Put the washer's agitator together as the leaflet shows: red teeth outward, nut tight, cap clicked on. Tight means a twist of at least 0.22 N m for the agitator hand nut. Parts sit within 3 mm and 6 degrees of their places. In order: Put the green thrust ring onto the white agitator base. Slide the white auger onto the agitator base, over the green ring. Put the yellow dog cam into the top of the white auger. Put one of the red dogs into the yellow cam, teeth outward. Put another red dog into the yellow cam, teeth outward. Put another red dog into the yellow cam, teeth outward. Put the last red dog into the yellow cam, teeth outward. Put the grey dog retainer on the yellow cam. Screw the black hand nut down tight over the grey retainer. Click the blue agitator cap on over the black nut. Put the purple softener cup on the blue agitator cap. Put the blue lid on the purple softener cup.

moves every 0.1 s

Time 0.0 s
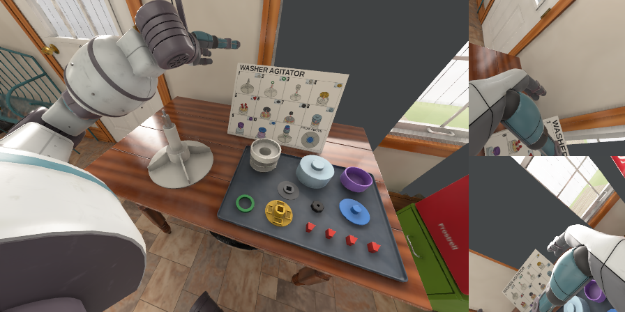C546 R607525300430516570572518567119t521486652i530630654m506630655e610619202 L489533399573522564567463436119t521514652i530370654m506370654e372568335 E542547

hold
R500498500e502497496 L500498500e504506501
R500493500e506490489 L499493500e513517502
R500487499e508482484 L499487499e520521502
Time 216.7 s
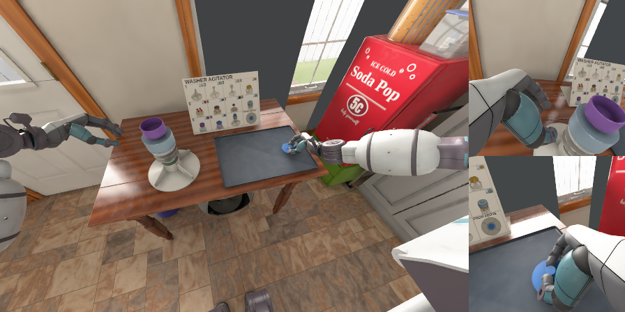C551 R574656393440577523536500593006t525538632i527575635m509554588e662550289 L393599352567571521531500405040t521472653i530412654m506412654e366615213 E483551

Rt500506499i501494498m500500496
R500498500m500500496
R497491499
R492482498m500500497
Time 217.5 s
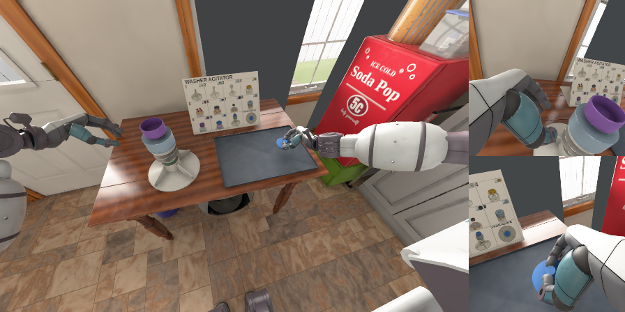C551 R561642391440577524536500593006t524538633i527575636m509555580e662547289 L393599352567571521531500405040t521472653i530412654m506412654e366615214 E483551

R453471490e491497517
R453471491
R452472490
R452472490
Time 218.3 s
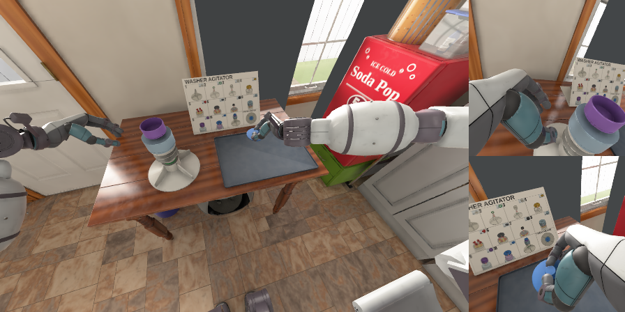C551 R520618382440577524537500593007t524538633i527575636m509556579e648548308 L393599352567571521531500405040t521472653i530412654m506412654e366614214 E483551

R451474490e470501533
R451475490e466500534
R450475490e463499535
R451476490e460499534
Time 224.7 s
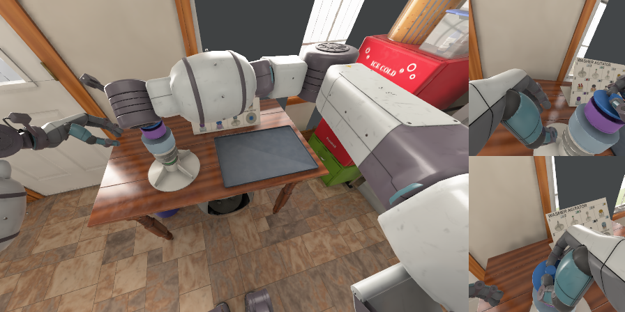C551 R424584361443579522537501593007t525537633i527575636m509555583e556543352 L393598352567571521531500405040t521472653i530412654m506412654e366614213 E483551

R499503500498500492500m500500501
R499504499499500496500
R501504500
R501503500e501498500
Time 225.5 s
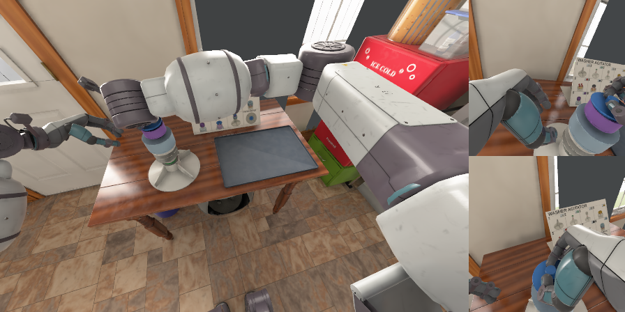C551 R424586361445581521537500593007t525537633i527575636m509555584e554542352 L393599352567571521531500405040t521472653i530412654m506412654e366615214 E483551

R503503499503500507500
R502503499502500506500
R501505499
R499508500
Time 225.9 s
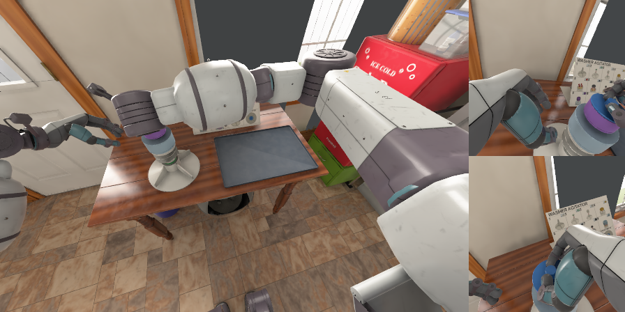C551 R424588361439576524536500593007t525537633i527574636m509555584e557546352 L393599352567571521531500405040t521472653i530412654m506412654e366615214 E483551

R498510500e499503500
R498512501e498503500
R498516501t500504500i500497499m500500499e498507500
R497521501t498504500m500500498e497510499
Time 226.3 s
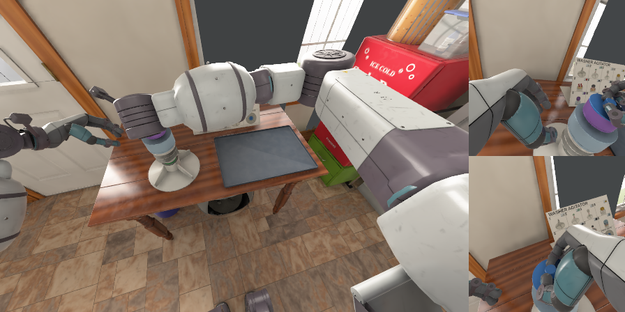C551 R423588362439575525536499593007t527537632i527574634m509555583e556546353 L393598352567571522531500405040t521472653i530412654m506412654e366615214 E483551

R496525502t498505500i500496500m500500497
R495528502t498505500i500496500m500500497
R496529501i500495500
R496527501498500499500m500500498
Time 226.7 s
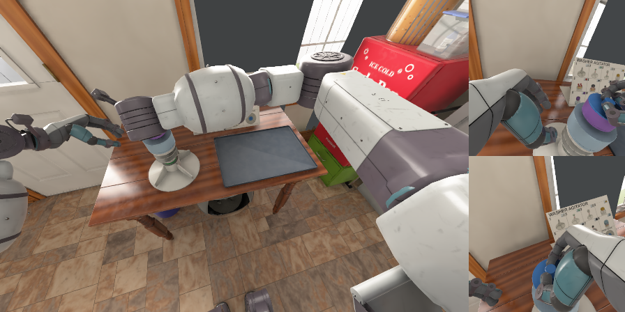C551 R423589362439575525536498593006t528538631i528574632m509555580e556547353 L393599353567571522531500405040t521472653i530412654m506412654e365615215 E483551

R497521502t497505500
R498513501
R499505500e499500500
R500499500e501495501
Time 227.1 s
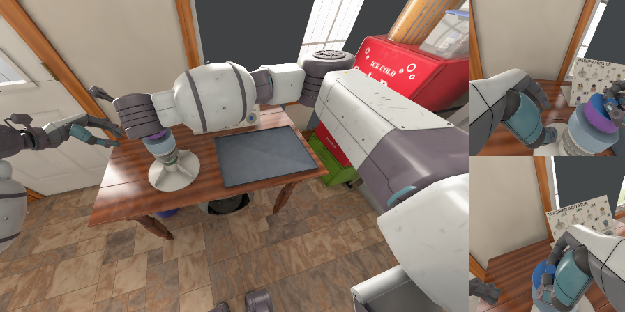C551 R424588361439576524536499593006t527538632i527574634m509555579e557546352 L393599352567571521531500405040t521472653i530412654m506412654e366615214 E483551

R501496500e501495500
R501494500
R500494500t500505499i501496498
Rt500503500i500497499
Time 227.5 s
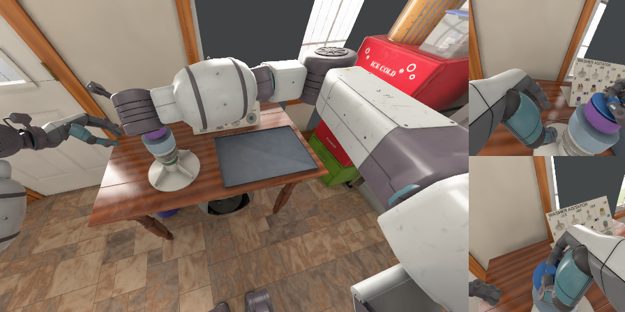C551 R424586361439576524536500593007t525538633i527574635m509555579e557545352 L393599352567571521531500405040t521472653i530412654m506412654e366615214 E483551

R500500500t500502500i500498499m500500502
Rm500500503
R500500500m500500503
R500495500500500501500m500500502
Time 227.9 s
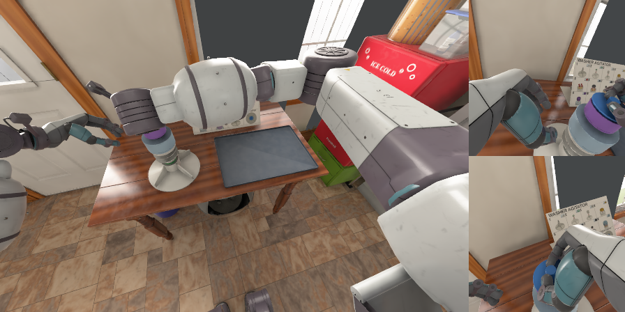C551 R424586361439576524536500593007t525537633i527574635m509555582e557545352 L393599352567571521531500405040t521472653i530412654m506412654e366615213 E483551

R499491500501500502500
R499493500501500502500
hold
hold
hold
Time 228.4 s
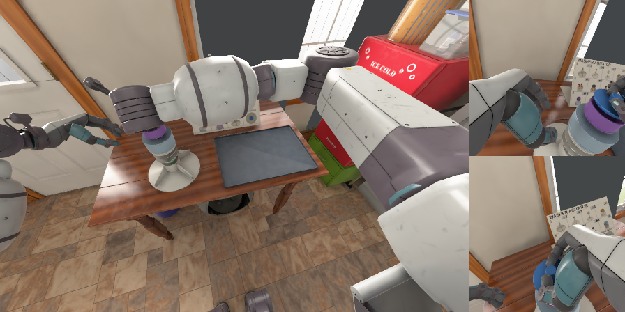C551 R424583361437574525536500593008t525537633i527574635m509555583e558544352 L393599352567571521531500405040t521472653i530412654m506412654e366615214 E483551

R501502500497500496500
R501503500494500492500
R500503501t501503499m500500501e495492501
R499504500t501504498i500497498
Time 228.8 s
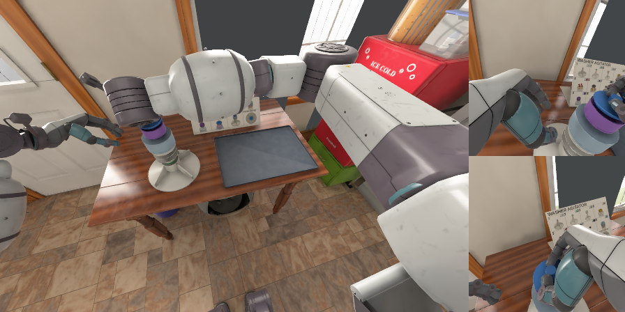C551 R424584361443579521537502593007t525537633i527574635m509555583e556542352 L393599352567571521531500405040t521472653i530412654m506412654e366615214 E483551

R500504500500500499500t501503499i500498499
R500502500
R499502500
R498502501500500501500
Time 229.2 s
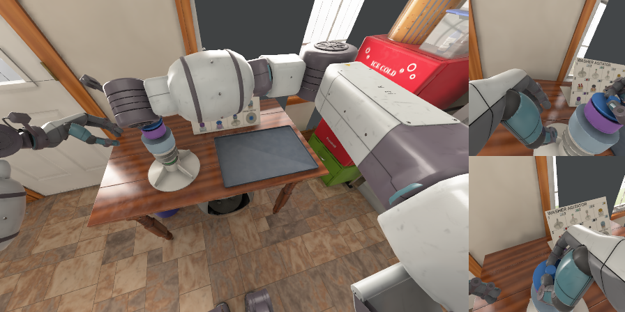C551 R424586361443580521537502593007t525537633i527575635m509555583e555542352 L393598352567571521531500405040t521472653i530412654m506412654e366614214 E483551

R498502501501500503500
R500502500502500506500
R502502499502500507500
R503503499502500506500
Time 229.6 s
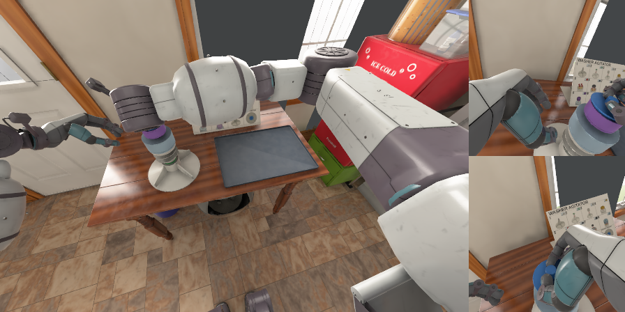C551 R424586361438575522536503593007t525537633i527575635m509555583e558545352 L393598352567571521531500405040t521472653i530412654m506412654e366614213 E483551

R501506499
R500509500
R498511501e499504499
R498514501500500500500i500497499e499505499
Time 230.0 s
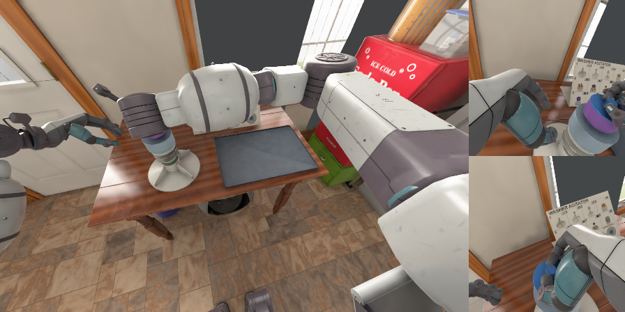C551 R424588361436573523536502593007t526537633i527574634m509555583e559548352 L393599352567571521531500405040t521472653i530412654m506412654e366615214 E483551

R498519501t500504499m500500499e498508499
R497524501t498504499i500497500m500500498e497512499
R496528501t498505499m500500497e496513499
R495532501i500497501m500500497
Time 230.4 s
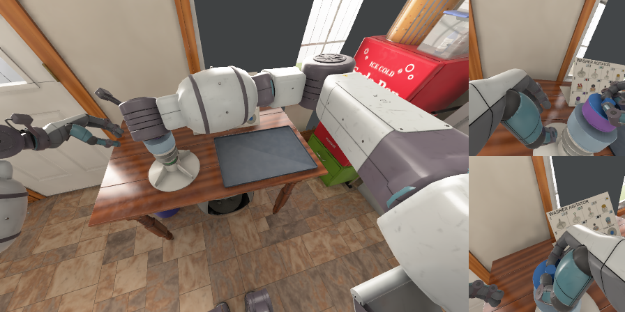C551 R423589362436572525536500593007t528537632i527573633m508556582e557548353 L393599352567571522531500405040t521472653i530412654m506412654e365615215 E483551

R495532502t497506499i500496500
R495531501m501500497
R496526501
R497520501
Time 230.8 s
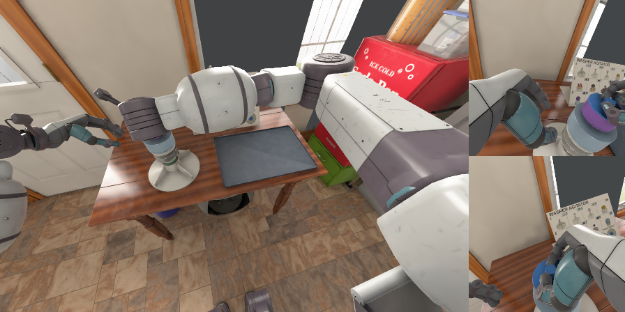C551 R423589362436573525536500593007t528537632i528573632m508556580e557548353 L393599352567571522531500405040t521472653i530412654m506412654e365615215 E483551

R498514501
R499508500e502503500
R500502500e502499500
R501498499e503498500
